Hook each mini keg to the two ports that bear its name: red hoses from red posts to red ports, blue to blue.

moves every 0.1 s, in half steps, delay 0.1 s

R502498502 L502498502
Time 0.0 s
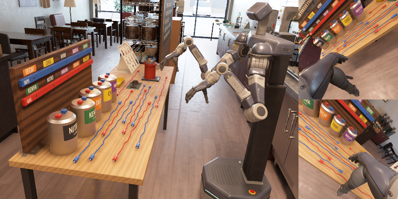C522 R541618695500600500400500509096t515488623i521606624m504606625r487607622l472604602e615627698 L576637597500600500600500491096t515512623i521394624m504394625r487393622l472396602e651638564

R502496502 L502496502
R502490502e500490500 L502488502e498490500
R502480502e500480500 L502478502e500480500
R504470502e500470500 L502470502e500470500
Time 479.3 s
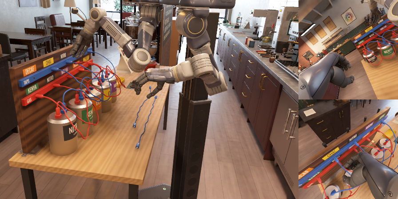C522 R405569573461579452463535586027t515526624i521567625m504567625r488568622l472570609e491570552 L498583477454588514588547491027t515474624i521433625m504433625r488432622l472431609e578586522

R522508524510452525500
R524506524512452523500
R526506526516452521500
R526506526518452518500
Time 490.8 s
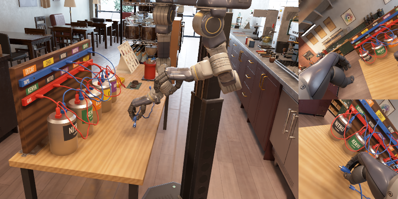C522 R488649557483598509402482507011t515536624i520563626m504562626r488557622l472557609e525594629 L516583483454588514588547491027t515474624i521433625m504433625r488432622l472431609e596585529

R470432571527482514500
R470432569527480514500
R470434569527480512500
R472434569527478512500
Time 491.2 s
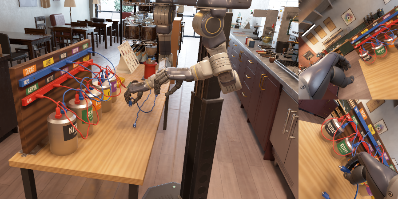C522 R479632575470591528405472486011t515536624i521563626m504562626r488557622l472557609e529590642 L516583483454588514588547491027t515474624i521433625m504433625r488432622l472431609e596585529

R472434569527478512500
R470434569527478510500
R470434571525476508500e507446572
R470434571525476508500e501436576
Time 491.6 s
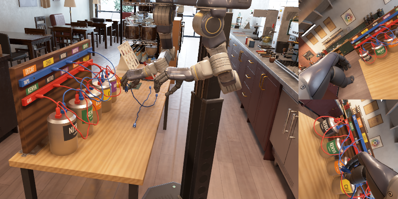C522 R472616591458582539411471464011t515536624i521563626m504562626r488557622l472557609e533582656 L516583483454588514588547491027t515474624i521433625m504433625r488432622l472431609e596585529

R468436569525476508500
R468438565523478508500
R469444557523478508500
R476458540519482506500
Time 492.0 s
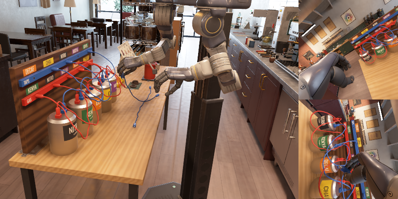C522 R465602607446571544421475444011t515536624i521563626m504562626r488557622l472557609e534566673 L516583484454588514588547491027t515474624i521433625m504433625r488432622l472431609e596585529

R484472526512490503500
R491486513506496501500
Rt502522492i499485495m500492497r500498500e492494505
Rt502521492i499486495
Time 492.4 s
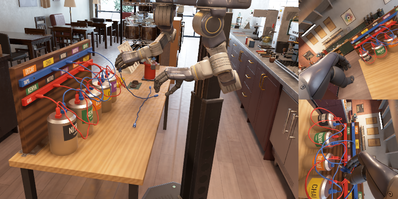C522 R461596612441567545426478436011t515536624i521563626m504562626r488557622l472557609e534555680 L516583484454588514588547491027t515474624i521433625m504433625r488432622l472431609e596585529

hold
Rr500498499
hold
hold
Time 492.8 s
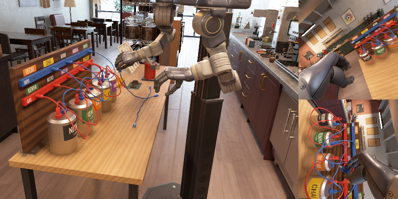C522 R461596612441567545426478436012t515536624i521563626m504562626r487556622l472557609e533555680 L516583483454588514588547491027t515474624i521433625m504433625r488432622l472431609e596585529

R502500498
hold
hold
hold
B501496500
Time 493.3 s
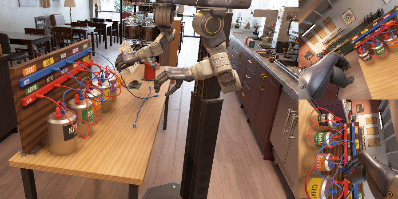C522 R461596611441567545426478436012t515536624i521563626m504562626r487556622l472557609e533555680 L516583483454588514588547491027t515474624i521433625m504433625r488432622l472431609e596585529

B505485500
B509470500
B512460500
B513459500
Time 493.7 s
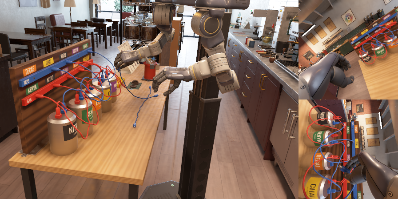C522 R459596615441566546426478436012t515536624i521563626m504562626r487556622l472557609e529555685 L514583487454587515587548491027t515474624i521433625m504433625r488432622l472431609e591585534

B511466499
B507479499
hold
hold
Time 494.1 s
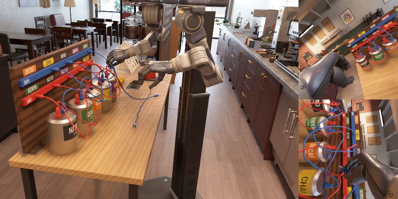C522 R446598631442567545426478437012t515536624i521563626m504562626r487556622l472557609e519555697 L501582503455588514588547490027t515474624i521433625m504433625r488432622l472431609e581585546

hold
hold
hold
hold
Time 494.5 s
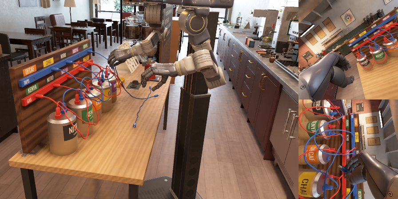C522 R449596627441566546426478436012t515536624i521563626m504562626r487556622l472557609e519556696 L504583499454587515587548491027t515474624i521433625m504433625r488432622l472431609e582585546

hold
hold
hold
hold
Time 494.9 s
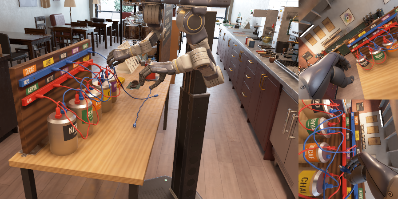C522 R447597630441567545426478437012t515536624i521563626m504562626r487556622l472557609e519555697 L501582502454588514588547491027t515474624i521433625m504433625r488432622l472431609e581585546

hold
R500500502
hold
R494502503502500502500
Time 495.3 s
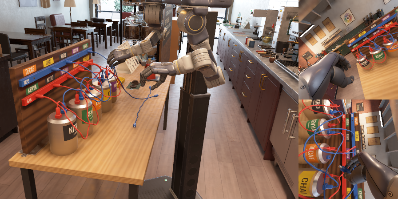C522 R448596628441567546426478436012t515536624i521563626m504562626r487556622l472557609e519555697 L502583500454588514588547491027t515474624i521433625m504433625r488432622l472431609e582585546

R478506496513496507500
R457510490525490512500
R451512488529486511500
R453512490529482507500t502523491i499485495
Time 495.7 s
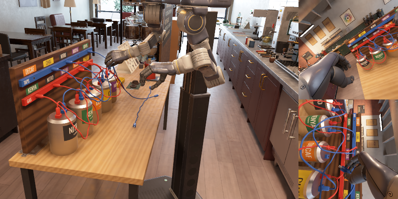C522 R442598628436559550429481432012t515536624i521563626m504562626r487556622l472557609e516560695 L502582501454588514588547491027t515474624i521433625m504433625r488432622l472431609e582585546

R453512496529478505500t503525489i499483494m500491496e462498505
R454512500527476506500t502523491i499485495m500492497e459484512
R452520500523472508500t503525489i499483494m501491496e463478515
R448528499519472508500t503528488i499482494e483490508
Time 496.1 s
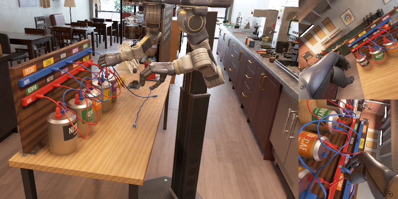C522 R431600627426545550442494419012t515536624i521563626m503561626r487555622l472557609e509561695 L502582501454588514588547491027t515474624i521433625m504433625r488432622l472431609e582585546

R447540487515476513500t503525489i500483494e497520488
R451550474511482515500t502522492i500484495m500492497
R467538465505490510500t502525490i499483494m500491496
R483518463503496506500t502528488i499481493
